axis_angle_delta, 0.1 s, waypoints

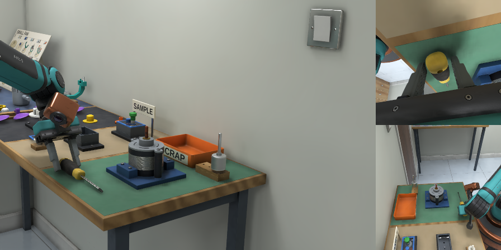R 559 69 19, -16 -50 -85, 95 -31 0, 44. Camera -278 -803 442, 83 51 -25, 53 -85 4

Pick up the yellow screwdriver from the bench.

position: 0.0 0.0 -0.1; rotation: -0.15 0.13 0.98 0.6
